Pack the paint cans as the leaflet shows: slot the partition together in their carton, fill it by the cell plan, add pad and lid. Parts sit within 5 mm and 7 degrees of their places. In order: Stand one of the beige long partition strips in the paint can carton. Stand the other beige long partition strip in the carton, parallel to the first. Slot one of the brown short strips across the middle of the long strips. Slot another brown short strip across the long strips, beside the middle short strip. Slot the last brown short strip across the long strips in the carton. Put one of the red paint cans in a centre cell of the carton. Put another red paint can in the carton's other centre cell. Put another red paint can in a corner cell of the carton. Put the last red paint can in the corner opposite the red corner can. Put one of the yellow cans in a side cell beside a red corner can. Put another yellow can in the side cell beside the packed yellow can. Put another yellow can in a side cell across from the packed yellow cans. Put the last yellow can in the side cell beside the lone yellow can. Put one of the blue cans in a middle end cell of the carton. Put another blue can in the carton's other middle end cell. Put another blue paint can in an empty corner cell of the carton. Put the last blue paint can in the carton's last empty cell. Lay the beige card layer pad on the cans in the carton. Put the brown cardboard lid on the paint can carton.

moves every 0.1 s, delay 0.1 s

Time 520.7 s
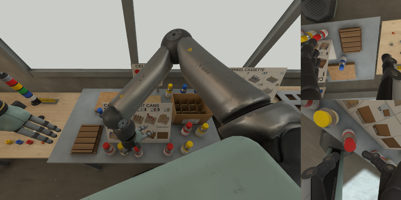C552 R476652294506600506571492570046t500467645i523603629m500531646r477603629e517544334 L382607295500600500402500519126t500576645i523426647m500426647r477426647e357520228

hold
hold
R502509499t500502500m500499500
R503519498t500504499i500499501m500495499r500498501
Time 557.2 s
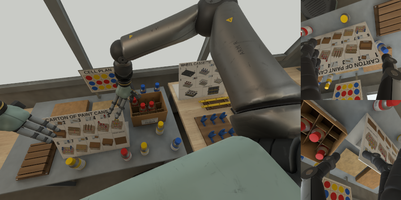C552 R464628339493599491450489414046t500468644i523600631m500531647r477602629e537524335 L382607295500600500402500519126t500576645i523426647m500426647r477426647e357520228

R497506456500456499500e473490490
R497507455501455499500e471489488
R496507454501456500500e470491487
R497508452500456500500e469493486
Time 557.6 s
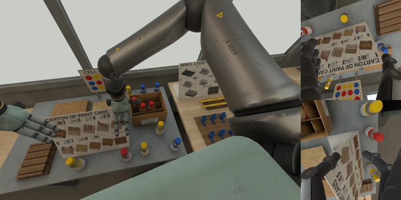C552 R462631320501600490515490402046t500468644i523600631m500531647r477602629e526519331 L382607295500600500402500519126t500576645i523426647m500426647r477426647e357520228

R497509451500456501500e467495484
R497514450500456501500e464499482
R497524454501458501500
R498534460501461501500e462521486
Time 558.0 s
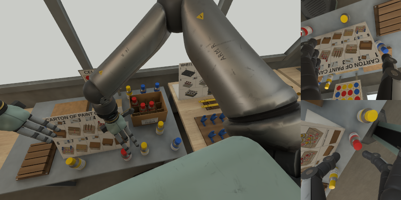C552 R459637300507600493572491431046t500468644i523600631m500531647r477602629e512517324 L382607295500600500402500519126t500576645i523426647m500426647r477426647e357520228

R499535474500469500500e472532495
R500529488500479500500e485532502
R502517496500490501500
R502506499500497501500
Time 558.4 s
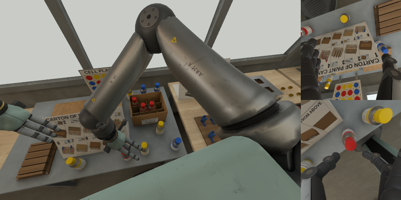C552 R459651290509600497594490466046t500468644i523600631m500531647r477602629e500528322 L383607295500600500402500519126t500576645i523426647m500426647r477426647e357520228

hold
R501499499
hold
hold
